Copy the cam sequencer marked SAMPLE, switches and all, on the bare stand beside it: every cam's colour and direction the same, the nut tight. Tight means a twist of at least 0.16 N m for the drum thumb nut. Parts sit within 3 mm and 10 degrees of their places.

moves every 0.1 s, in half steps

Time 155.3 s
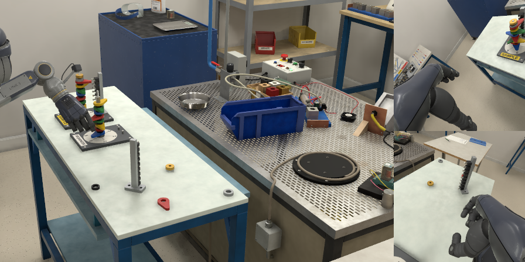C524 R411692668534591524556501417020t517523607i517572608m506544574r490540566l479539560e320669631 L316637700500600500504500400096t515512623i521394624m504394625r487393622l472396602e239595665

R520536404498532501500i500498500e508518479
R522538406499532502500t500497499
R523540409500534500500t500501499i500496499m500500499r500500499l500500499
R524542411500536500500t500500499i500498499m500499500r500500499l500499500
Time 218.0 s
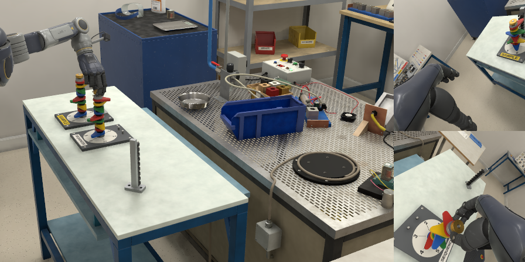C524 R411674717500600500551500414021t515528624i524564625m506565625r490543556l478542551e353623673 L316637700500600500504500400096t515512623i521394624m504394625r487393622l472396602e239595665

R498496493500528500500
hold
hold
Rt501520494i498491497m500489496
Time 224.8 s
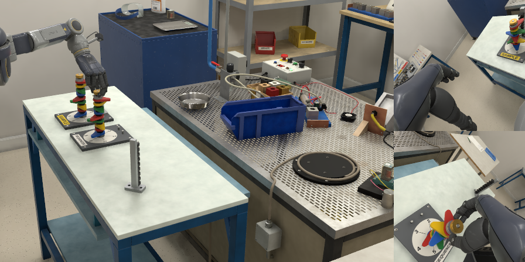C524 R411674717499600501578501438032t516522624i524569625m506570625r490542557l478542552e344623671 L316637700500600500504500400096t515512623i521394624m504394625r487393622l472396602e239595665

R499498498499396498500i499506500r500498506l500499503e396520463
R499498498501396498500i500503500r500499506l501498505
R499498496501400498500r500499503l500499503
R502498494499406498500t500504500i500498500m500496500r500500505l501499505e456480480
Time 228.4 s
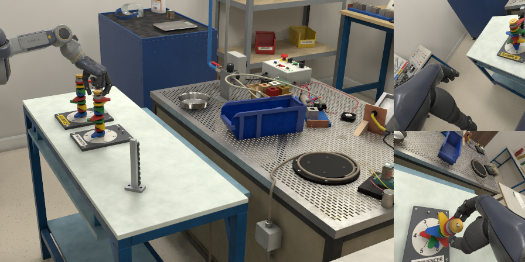C524 R411674716499600500599501512036t515521624i524572625m506572625r490540562l478539557e324626664 L316637699500600500504500400096t515512623i521394624m504394625r487393622l472396602e239595665

R501498498501418498500r500500504
R499498498501426498500
R499498498501438498500t500504500i499496500m500495500e505454505
Rt500504500i499501500m500495500
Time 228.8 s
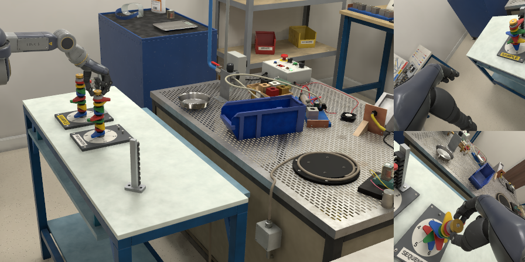C524 R411674716500600500582500558025t515527624i524568625m506566626r490540566l479539560e322616663 L316637700500600500504500400096t515512623i521394624m504394625r487393622l472396602e239595665

R499498498500498500500t500504500m501500500
R499498498500514500500t500505499i500498500m500498499l500500499
R499498498500528500500t501513496i499493499m500493497r500500498l500500498
R499500498500548500500t501519494i499489498m499489496r500500497l501500497
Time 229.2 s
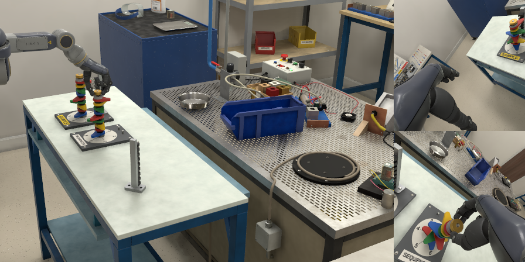C524 R411674716500600500590500544023t515529624i524568625m506566625r490540565l479539559e322617663 L316637700500600500504500400096t515512623i521394624m504394625r487393622l472396602e239595665

R499500498500566500500t502518494
R499498498500578500500t502519494i499490497m500489496r500500497l501500497
R501498498500588500500t503520493i499489497m500488496r500500497
R501500498500596500500t503521493i498488497m500488495l500500497
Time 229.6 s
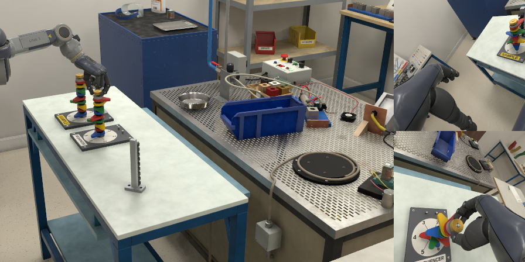C524 R410674717500600499599500485021t515530624i524567625m506565625r490540561l480539555e326627664 L316637700500600500504500400096t515512623i521394624m504394625r487393622l472396602e239595665

R501498498502602501500i498489497r500500497e585494538
R501498498502604501500l500500498
R501500498502598501500r500501497l500501498
R501500496500590500500
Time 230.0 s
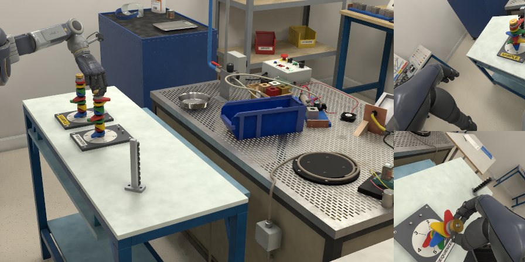C524 R410675717501600500563499422021t515529624i524566625m506565625r491540558l479539553e345624672 L316637700500600500504500400096t515512623i521394624m504394625r487393622l472396602e239595665

R501498496499564502500
R502496494501530502500
Rm500490496r499501499l500501499
hold
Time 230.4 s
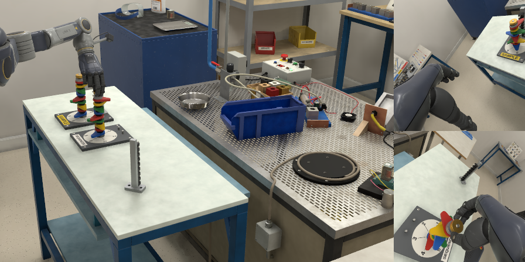C524 R411674717501600499545499411022t515529624i524566625m506564625r490541557l479540552e358622673 L316637700500600500504500400096t515512623i521394624m504394625r487393622l472396602e239595665

Rt504522493i499491498
R499498496501502502500t502511497i499496499m500495498
R500498494501506502500t499500500i499500500m499500500r501499501l500499501
R499498496502492501500t499498500i500502500m500502500e490498499
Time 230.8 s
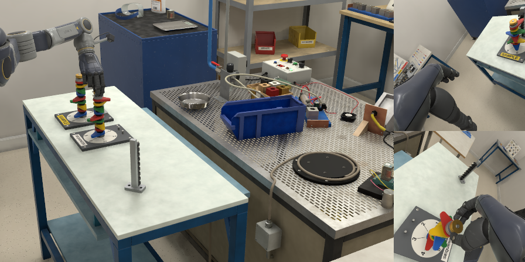C524 R411674716500600500543499410024t514526625i523566625m506565625r490541557l478540552e359621673 L316637700500600500504500400096t515512623i521394624m504394625r487393622l472396602e239595665

R499500496502468501500t500498500i500503500m500503500e452502499
R497500497501442502500t501498500i500505500m500504500
R497498497500420500500t500495500i500505500m500506500r500500502l501500502
R497498497501410498500t500496499i500503500r500499503l500500503
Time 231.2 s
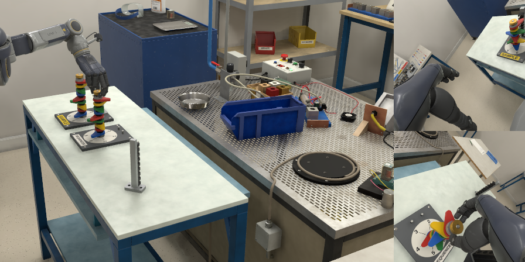C524 R411675716499600500580500440034t515522625i524571625m506570625r491540559l479540553e343624671 L316637700500600500504500400096t515512623i521394624m504394625r487393622l472396602e239595665

R497498497500406500500r499501504e408520466
R499496498500406500500t501499500r499500504
R499498498502406499500l500500502e437494472
R500498500502410499500r500499503
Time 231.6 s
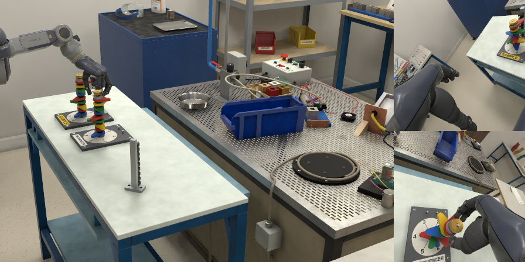C524 R411675716499600500600501506037t515520624i524572625m506572625r490540563l478540556e325626664 L316637699500600500504500400096t515512623i521394624m504394625r487393622l472396602e239595665

R498498499501416498500t500501500r500500502
R499498498501422498500t500505500i500495500m500496500r500500503l501499503e488452499
R501498496502426499500
R501498496502428501500t500505500m500496500e518488509
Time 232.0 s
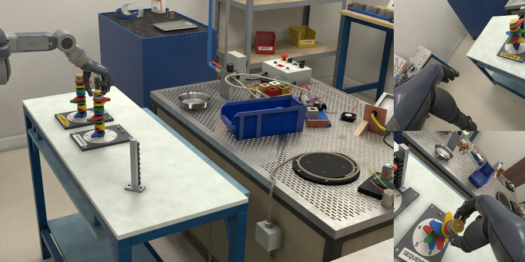C524 R410674716499600500580501559029t515525624i524568625m506569625r490540566l479539559e322616663 L316637700500600500504500400096t515512623i521394624m504394625r487393622l472396602e239595665

R501498496501450498500t500504500i499500500m500496500e515530506
Rt500504500i500501500m500501500e508532502
R498498499500504500500t500504500i500501500
R496498499500518500500t500503499i500498499m500498499
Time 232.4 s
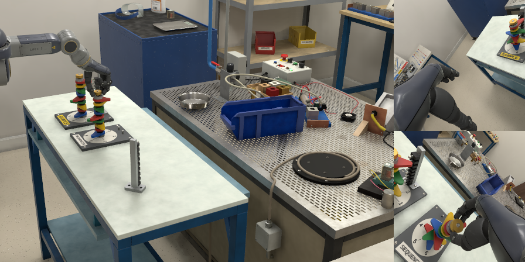C524 R411674716500600500573500568027t515527625i524569625m506569625r490540567l479539559e324621664 L316637700500600500504500400096t515512623i521394624m504394625r487393622l472396602e239596665

R496496499500536500500t501508498i500495499m500494499r500500498l500501498
R499498498500558500500t501513496i499492498m500492498r500500497l501500497
R501500498500574500500t501511497i499494499l501500497
R501500498500582500500t501513497i499493499m500493498r500500497l501501497
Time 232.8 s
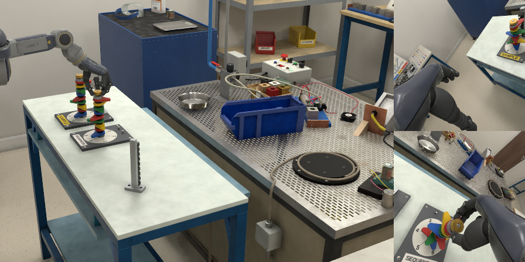C524 R410675717500600500596500529023t514529624i524567625m506567625r490540564l479539556e322626662 L316637700500600500504500400096t515512623i521394624m504394625r487393622l472396602e239596665

R501498496500586500500t502516495i499492498m499491497r500500497l501500498
R501498496500590500500t503518494i499491497r500500497l500500498e546510521
R501500496500594500500t503520493i498490497m499490496r500500497l500500498
R501498496502596501500m500490496l500500498
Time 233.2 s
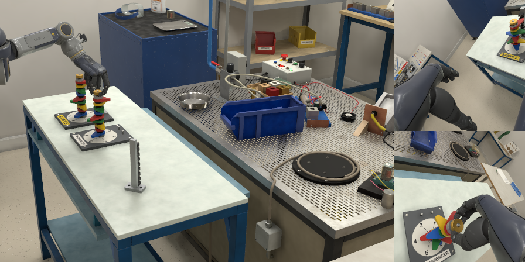C524 R410675717500600500593500463021t515530624i524567625m505566625r490539560l479540554e331630666 L316637700500600500504500400096t515512623i521394624m504394625r487393622l472396602e239595665

R502498494502596501500r500501497l500501498e595464539
R502498494500594500500
R501498496499588502500
R500498494501562502500m500492497r500501498l500501499
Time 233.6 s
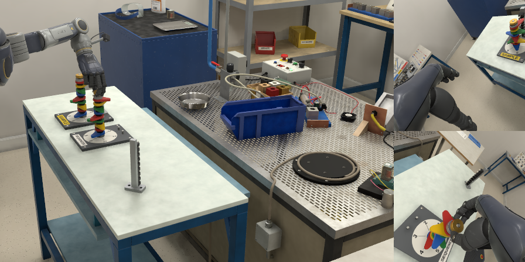C524 R411675717500600499550499413022t515529624i524566625m506565624r490540558l479540552e353623673 L316637700500600500504500400096t515512623i521394624m504394625r487393622l472396602e239595665

hold
R500498494501506502500
Rr499501499l500501499
hold
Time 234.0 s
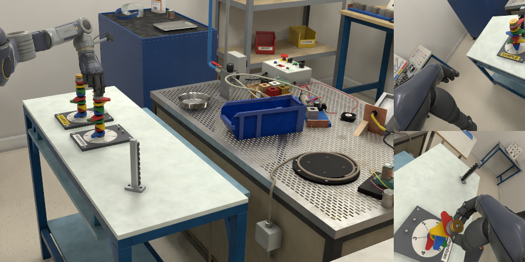C524 R411675717500600500545499411022t515529624i524566625m506565624r490542556l478542551e359622673 L316637700500600500504500400096t515512623i521394624m504394625r487393622l472396602e239595665

Rt502519494i499493498m500493497
R498498493502502501500t501509498i499497499m500497499
R498498493502504501500t500499500i500501500m500501500r501499500l500499501
R500498494501490502500t500498500i500502500m500502500
R499500496501466502500t500498500i500503500m500503500e455506498
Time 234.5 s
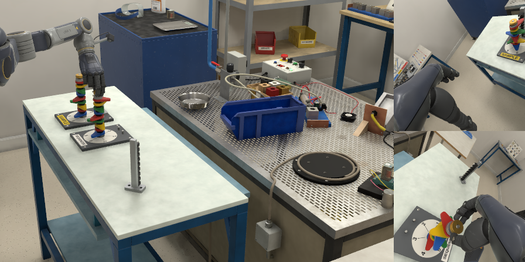C524 R411674717500600500546500411026t514525624i524566625m506566624r490541556l478541551e357622673 L316637700500600500504500400096t515512623i521394624m504394625r487393622l472396602e239595665

R497500497500440500500t500498499i500504500m500504500
R495500496500420500500t500497499i500504500m500505500r500499502l501499502
R497498497500408500500t500497500r500499505l501498503e396526469
R496496499500406500500i500502501m500503501l501499505
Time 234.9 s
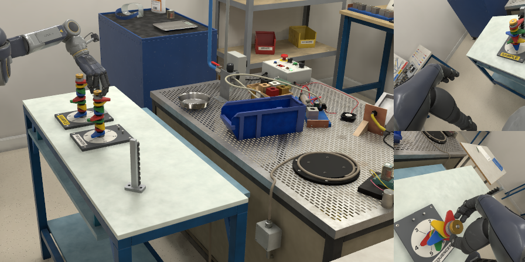C524 R411675716499600500586500448034t515522624i524571625m506571624r491540558l478540553e337626669 L316637700500600500504500400096t515512623i521394624m504394625r487393622l472396602e239595665

R496498499502406499500e420510466
R499498498502406499500r499501504l500500502
R499498498501410498500r499501504l500500502
R501498498501418498500e474468491
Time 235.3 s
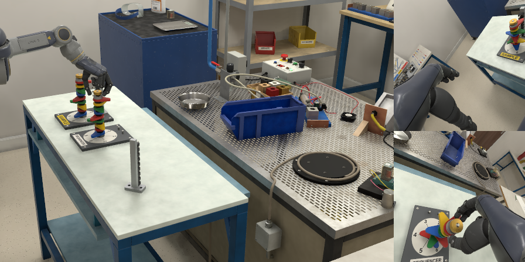C524 R411675716499600499599501515037t515521624i524572626m506573625r490540563l478539557e323626663 L316637699500600500504500400096t515512623i521394624m504394625r487393622l472396602e239595665

R501498498502422501500t500505500i500494500m500495500r500500503l500500503
R499498498502424501500e503472505
R501498496501428498500i500494500m501495500e515518506
R501498496501454498500t500504500i500499500m501495500
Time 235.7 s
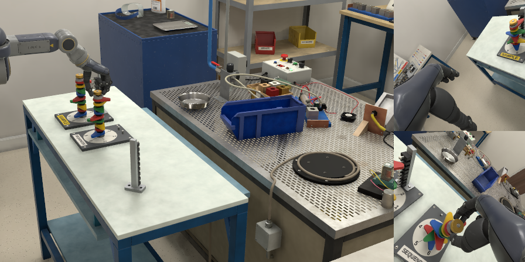C524 R411674716500600500575500566028t515525624i524568626m506568626r490540566l478539560e323622664 L316637700500600500504500400096t515512623i521394624m504394625r487393622l472396602e239595665

Rt500504500i500499499m500494500
R497498497500508500500m500494500
R497498497500522500500i500496499m500498499
R497500497500542500500t501510497i499491498m500494497r500500498l501500498
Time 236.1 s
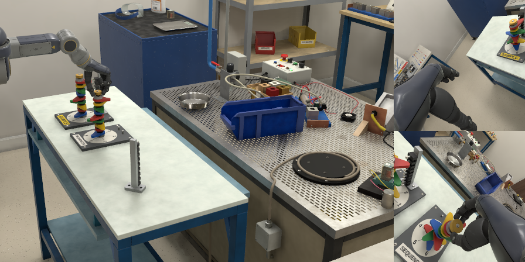C524 R411674716500600500576500566025t514527624i524568625m507566627r490540566l478539560e323623663 L316637700500600500504500400096t515512623i521394624m504394625r487393622l472396602e239595665

R497500497500564500500t503519494i498488497m499490495r500500497
R497500497500578500500t503521493i498487497m499487495l501500497
R496498499500584500500t504521493i498487497r500500497
R498498499500588500500r500500497l501500497
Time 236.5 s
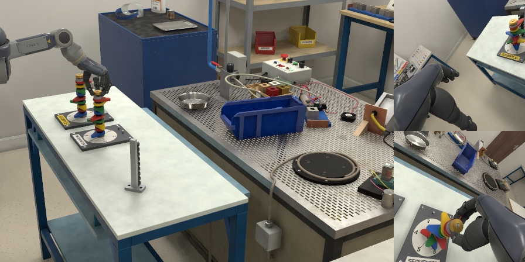C524 R411675716499600500598501517022t514529624i524566626m506565625r490540563l479539557e323629662 L316637700500600500504500400096t515512623i521394624m504394625r487393622l472396602e239595665

R498498499500592500500r500500497
R499498498500596500500i498487496r500500497l500500498e569488536
R499500498498596499500r500500497l500500498
R501498498500596500500e603460541
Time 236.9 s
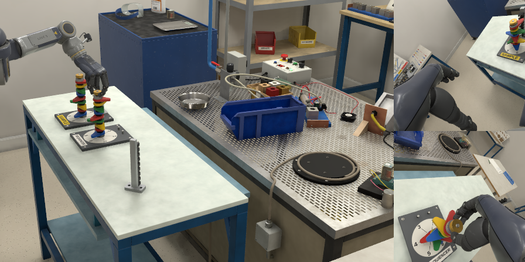C524 R410675716500600500586500450021t514529624i524566626m506564625r490540560l479540554e336629668 L316637700500600500504500400096t515512623i521394624m504394625r487393622l472396602e239595665

R501498498500592500500r500501497l500501498
R501498498499582502500
R501498496499552502500
Rr500501499l500501499
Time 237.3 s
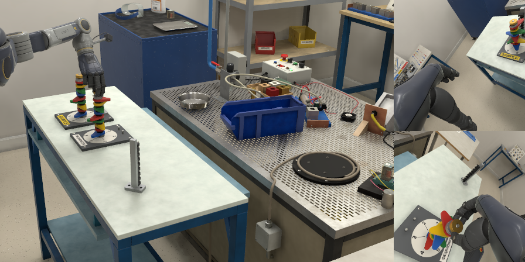C524 R411675717500600499546500411021t513528624i524565625m506564625r490541557l479540552e358622673 L316637700500600500504500400096t515512623i521394624m504394625r487393622l472396602e239595665

hold
hold
R501498496502504501500t503511497i499494498m500495498
Rt499500500i500499500m500501500
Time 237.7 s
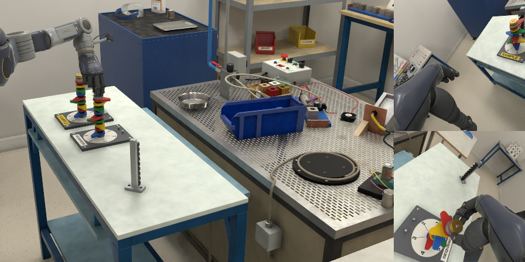C524 R411675717500600500544500410021t513528624i524565625m506563625r490541557l478541551e359622673 L316637700500600500504500400096t515512623i521394624m504394625r487393622l472396602e239595665

R499498498500484500500t500499500i500502500m500502500
R499498498500458500500t500498500i500503500m500503500e439512494
R499498498500432500500t501497500i500504500m500503500
R497498495500416500500t501494500i500506500m500507500r500499502l500499502
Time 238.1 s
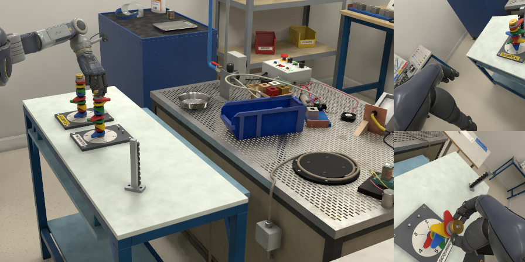C524 R411675717499600500568501426028t513525624i524568625m506567625r490541557l478541551e347624672 L316637700500600500504500400096t515512623i521394624m504394625r487393622l472396602e239595665

R497496495501408498500t501495500m500506500r500497503l501498503e399526468
R497496497501406498500t501498500i499503500r500499506l501498505
R497498497501406498500t501500500r500500504l500500504e428510468
R499500498501408498500r500500503l500500503
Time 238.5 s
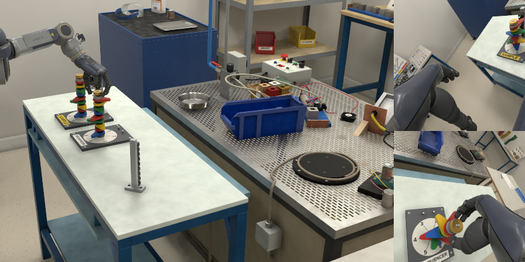C524 R410675716499600500599501487037t514521624i524573625m506573625r491540562l479539556e327628665 L316637699500600500504500400096t515512623i521394624m504394625r487393622l472396602e239595665

R501498498501412498500r500500502e461480483
R501498498501416498500t501502500i500498500m500498500r500500504l501499503
R499498498501420498500t500505500i500495500m500495500
R499498496501424498500i500495500m500495500l500500502e509490507
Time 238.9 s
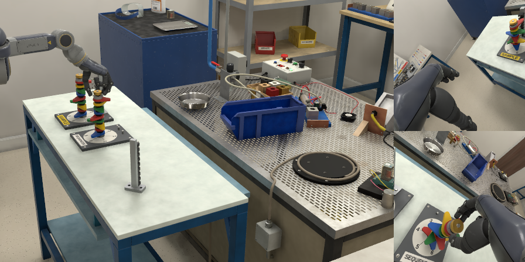C524 R410675717499600500587501549033t515523624i524571625m506571625r491540566l479539559e322622663 L316637700500600500504500400096t515512623i521394624m504394625r487393622l472396602e239595665

R501498496501436498500t500504500i500495500m500495500e521526508
Rt500503500i500499500m500495500
R499500498500496500500t500503501m500495500
R497498497499514502500t500499500m500494500
